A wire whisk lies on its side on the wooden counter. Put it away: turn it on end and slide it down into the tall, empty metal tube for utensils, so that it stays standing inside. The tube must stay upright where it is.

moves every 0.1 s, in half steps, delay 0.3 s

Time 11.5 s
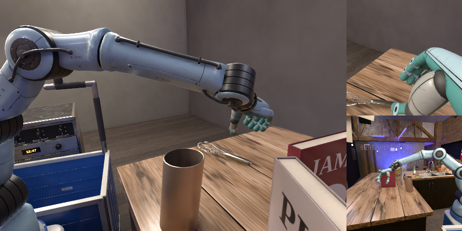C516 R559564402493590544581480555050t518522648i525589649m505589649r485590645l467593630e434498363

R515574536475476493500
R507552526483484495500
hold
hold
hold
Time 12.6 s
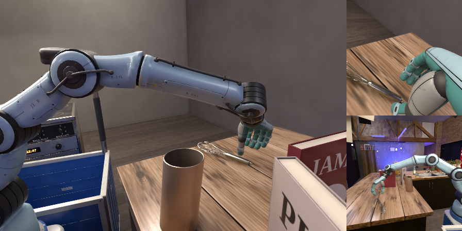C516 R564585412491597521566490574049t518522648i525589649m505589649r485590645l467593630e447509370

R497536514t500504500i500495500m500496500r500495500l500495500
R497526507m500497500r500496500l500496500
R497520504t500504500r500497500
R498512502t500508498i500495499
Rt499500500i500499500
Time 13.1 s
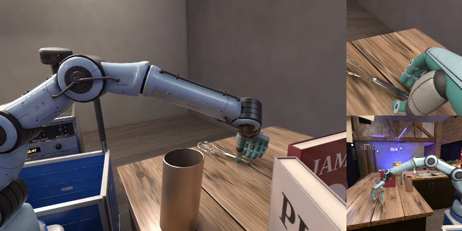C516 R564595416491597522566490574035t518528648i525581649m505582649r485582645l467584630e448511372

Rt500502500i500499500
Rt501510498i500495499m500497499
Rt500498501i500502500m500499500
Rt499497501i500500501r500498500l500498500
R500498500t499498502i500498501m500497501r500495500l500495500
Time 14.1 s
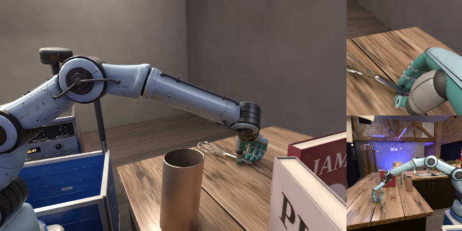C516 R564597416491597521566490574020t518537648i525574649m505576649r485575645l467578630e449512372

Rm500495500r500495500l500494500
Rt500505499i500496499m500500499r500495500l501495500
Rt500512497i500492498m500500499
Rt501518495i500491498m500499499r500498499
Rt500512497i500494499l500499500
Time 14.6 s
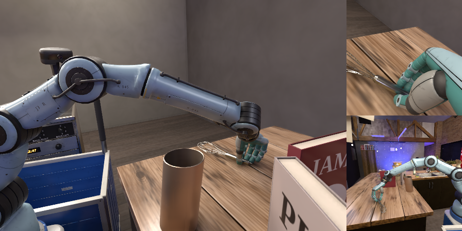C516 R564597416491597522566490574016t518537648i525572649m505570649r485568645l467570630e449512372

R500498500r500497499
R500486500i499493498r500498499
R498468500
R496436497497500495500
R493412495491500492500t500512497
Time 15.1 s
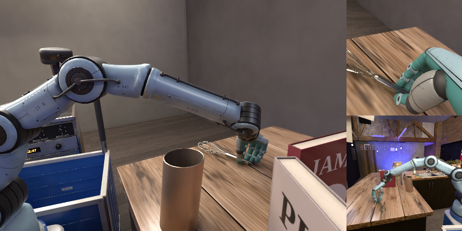C516 R564597416491597522566490574013t519540648i525570650m505571649r485567645l467567630e449512372

R486390489485502485500t500513496i500492497m500498499
R479380484479502482500t500513496m500497499
R474372477478502477500t500514496i500491497
R469376470476502477500t500514496m500495498l500499500
R465382463474502477500m500494497r501498499
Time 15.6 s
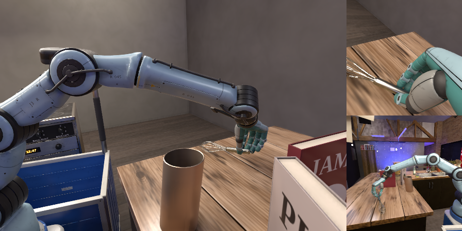C516 R563581414497599516566490574011t519541648i525569649m505571649r485567645l467567630e440503372

R459384457472502476500t499508497m501492497r501497499l500499500
R456388453472502474500t500506498i499497499m500499500r500499500l500499500
R453394448472502474500
R458414453476502477500t499495502i500501501m500502502r500499501l500498500
R473448470t500498503i500499502m500498502r500497501
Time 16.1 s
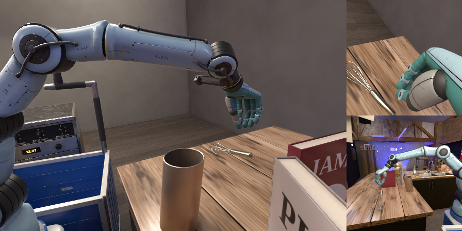C516 R556555406515599497566492575000t519550646i525563648m505564647r485564644l467566630e421490372

Rt500499502
Rt500503500i500496500m500495500r500498500
Rt500505498i500496498m500498499
Rt501510497i500493498m500498499
Rt501512496i500493497m500498499
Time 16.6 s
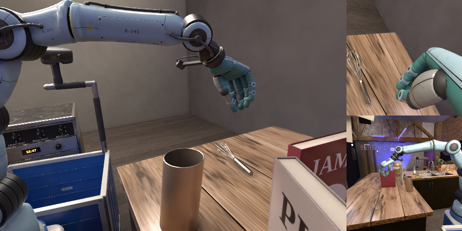C516 R550541398527595485566493575000t518548648i525564650m505564649r485562645l467564630e410485371

Rt501503499i500497499m500501500
Rm500501500
R500508498504502501500t501501499i499498499m500502500r500501500l500501500
R505526497509508504500t500492501i500508501m500510501r499510501l499509501
R509548494517516505500t500479501i500517501m500519501r500517500l499522501
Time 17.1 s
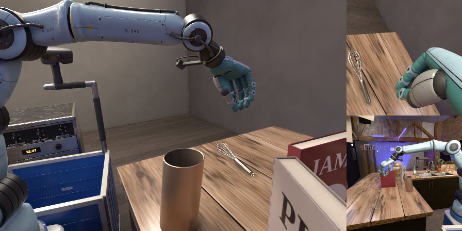C516 R550541398527595485566494575000t518550647i526562650m505562648r485562645l467564630e410485371

R514570491523522509500t500474501i500524500m500522500r501520500l501521500
R515584487526526511500i500518499m500516500r501512499l501513499
R515592485528528512500i500511499m500509500r500512500l501509499
R515594485530530512500
R515592485530530512500
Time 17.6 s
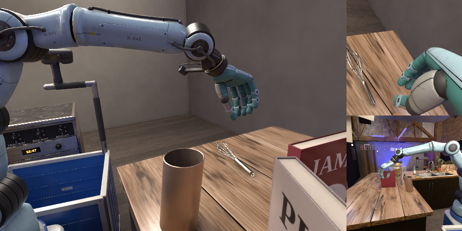C516 R552550397522597492573489567037t518528648i525582650m505584649r485581645l467585631e412487370

R516592489530530512500
R518590493530528512500
R518584500529528510500
R516570503525524509500
R513552507519518506500
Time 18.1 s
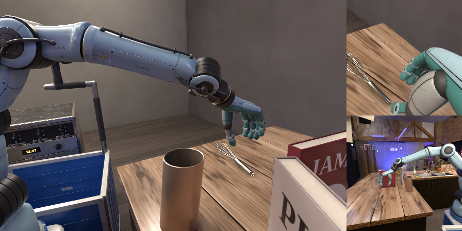C516 R555570395513599511587484546049t517522648i525589649m505589649r485590645l468592630e419492368

R507530503511510504500
hold
hold
hold
R509520508497500504500
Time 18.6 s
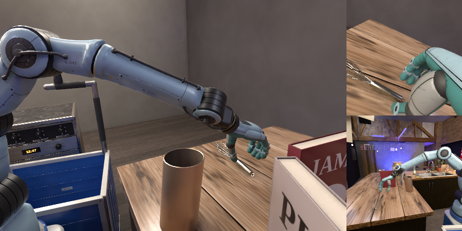C516 R558583396509596525594483531049t517522648i525589649m505589649r485590645l468592630e423495367

R520542514497500507500t500504500i500498500m500498500r500497500l500499500
R527560519496500509500t500507500i500495500m500495500r500494500l500496500
R525558517498500510500t500507500i500495500m500495500
R518546514t500506500i500495500m500495500r500494500l500496500
R508536510i500495500m500495500l500496500
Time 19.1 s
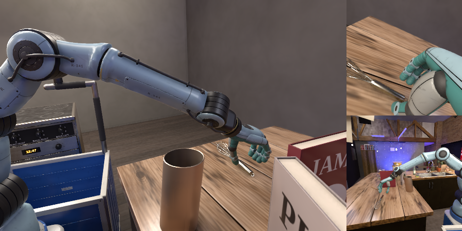C516 R560589398506597523594487531043t518526648i525587649m505587649r485587645l467591630e428498368

R503528507t500502499i500498500m500499500l500495500
R501522506t501507498i500496499m500498499
Rt500501500i500499500m500499500
Rt500504500i500497500m500498500
Rt501507498i500496499m500497499
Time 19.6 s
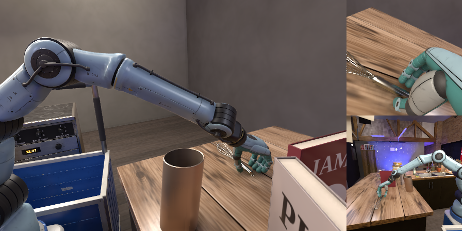C516 R563597400503597523595490531030t518534647i525581649m505582649r485581645l467584630e434502370

Rt500496501i499500500m500499500
Rt499493501i500502500
Rt499491502
Rt499492501
hold
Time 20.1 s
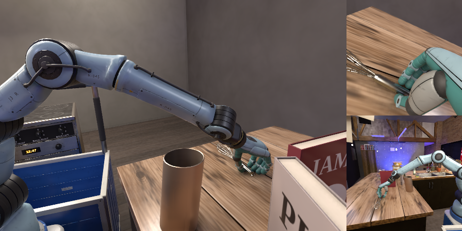C516 R563597401504597523595489531025t518536647i525579649m505579649r485581645l467583630e434502370

Rt499494501
Rt500498501m500499500r500497500l500498500
Rt500503500i500497500m500495500r500494500l500495500
Rt500504500r500494500l500495500
Rt500505500i500497500m500495500r500494500l500495500
R500502500t500505500i500497500m500495500r500494500l500495500
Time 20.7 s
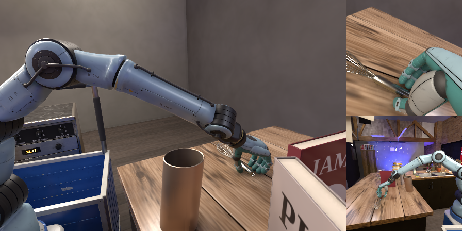C516 R563597401503597523595489531028t518532648i525579649m505578649r485578645l467581630e434502370

Rt500505500i500497500m500495500r500494500l500494500
Rt500505500i500497501m500495500r500494499l500494500
Rt499505500i500497501m500498500r500494499l500494500
Rt499500500i500495500m500501500r500494500l500494500
Ri500493499r500500499l500494500
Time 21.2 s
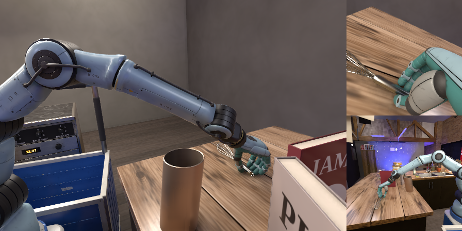C516 R563597401503597523595489531017t518538648i525574649m505570649r485568645l467572630e434502370

Ri500494499r500501499
Rt500504499i500499500m500499500r500498499l500501500
Rt500511497i500497499m500497499r500499500
Rt501517495i499494497m500496498
Rt501519494i499492497m500496498r501498499
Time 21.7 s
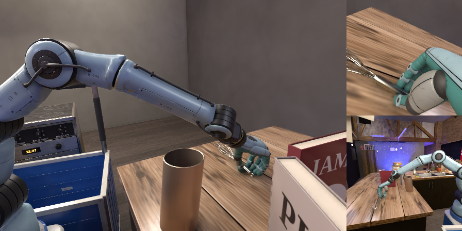C516 R563597401503597523595489531015t518537649i525569650m505571649r485567644l467565630e434502370

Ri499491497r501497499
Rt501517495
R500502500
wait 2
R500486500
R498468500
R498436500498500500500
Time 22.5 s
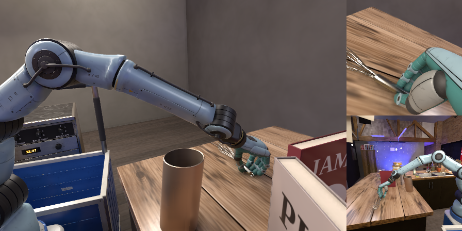C516 R563597401503597523595489531012t519540648i525569649m505570649r485567645l467567630e434502370

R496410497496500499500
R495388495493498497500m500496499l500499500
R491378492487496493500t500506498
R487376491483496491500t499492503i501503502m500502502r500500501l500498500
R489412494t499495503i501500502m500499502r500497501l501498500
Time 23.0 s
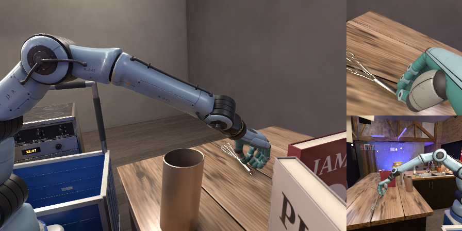C516 R562586400504598522595489531000t519551645i524564648m505566647r486564644l467567630e429497370

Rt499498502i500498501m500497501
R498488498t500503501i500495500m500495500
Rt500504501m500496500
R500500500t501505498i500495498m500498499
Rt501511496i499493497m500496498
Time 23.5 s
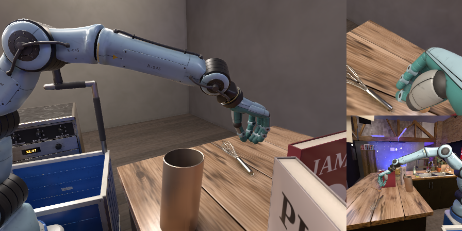C516 R561567399508599514593488534000t518547648i525565650m505565649r486562645l467564630e423491370

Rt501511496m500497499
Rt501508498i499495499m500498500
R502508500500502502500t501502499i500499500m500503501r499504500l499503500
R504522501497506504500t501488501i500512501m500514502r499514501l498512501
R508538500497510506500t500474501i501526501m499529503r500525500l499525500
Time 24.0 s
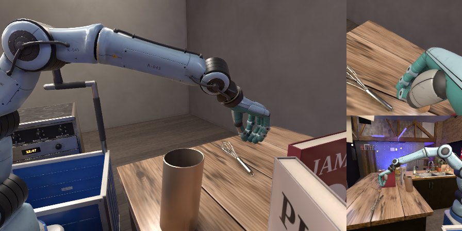C516 R561567399508599514593488534000t517551647i525562649m505560649r486561645l468564630e423491370

R508548500497512507500t500474501i500522500m500521500r501520500l500518500
R510554500497512507500i500515498m501514498r501511499l501510499
R510556502497512507500t500501499i500499499m501498498r500499500l501498499
R507554503497510506500t500507499i500494499m500494499r500495500
R506556503497510506500i500493500
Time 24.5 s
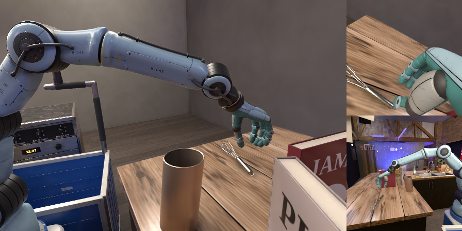C516 R562573398505599513595491529038t518529649i525584651m504584651r485584645l466586631e425493371

R506556503497508504500t500503500m500497500l500499500
R506556503497508504500
R504552503
R501548504498504502500
R499540504
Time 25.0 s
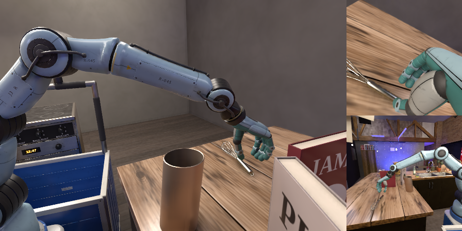C516 R563586399501599510598497521031t518531648i525580649m505580649r486581645l467584630e431497373

R499534504
R500526502
R500522502
R500514502
hold
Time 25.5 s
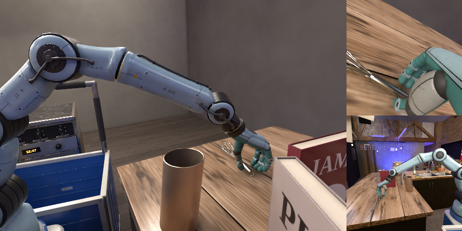C516 R564596400500600509598498519031t518531648i525580649m505580649r486581645l467583630e434499374

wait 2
R500500500i500499500r500499500l500499500
R500498500t500504500i500496500m500496500r500495500l500496500
Ri500495500m500495500r500495500l500495500
Rt500505500i500495500m500495500r500494500l500495500
Rt500504500i500495500m500495500r500494500l500495500
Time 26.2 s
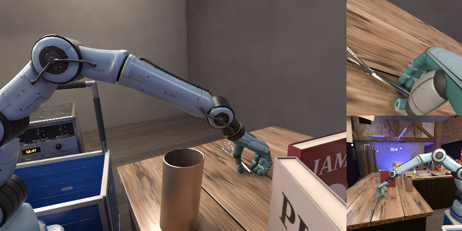C516 R564598400500600509598498519029t518532648i525578649m505579649r486579645l467582630e434500374

Rt500504500i500495500m500495500r500494500l500495500
Rt500504500i500495500m500495500r500494500l500495500
Rt500504500i500494500m500495500r500494500l500495500
Rt500502499i500498499m500500499l500494500
Rt501507498i499497499m500500499
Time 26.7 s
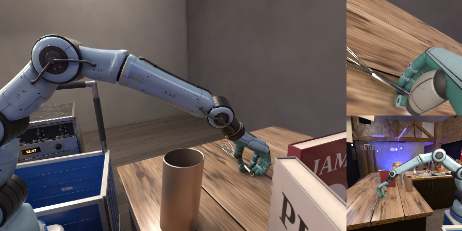C516 R564598400500600509598498519015t518538648i525571650m505571649r486569645l467574630e434499374

Rt501510497i499497498m500499499
R500498500r500499499
R500486502492500498500i500495498m500497499r500498499
R499470504484500497500
R497448506473500495500
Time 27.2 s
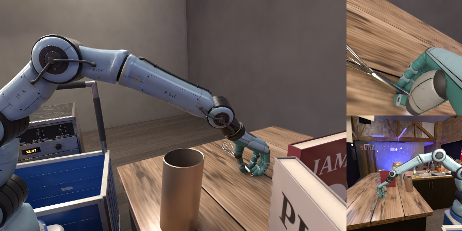C516 R564598400500600509598498519014t518539648i525570649m505571649r485566645l467568630e434499374

R498432508462500495500t500509498
R498422508454500493500
R500420510453500491500
R498424508453500491500
R498428508453500491500
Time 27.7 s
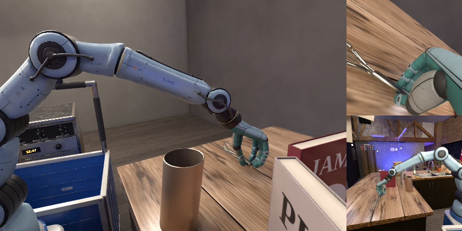C516 R563587400503599488598499520013t518539648i525570649m505570649r485565645l467568630e431496378

R498430508453500491500
R500434508453500491500
R500438508453500491500
R498442508453500493500
R498446510453500493500
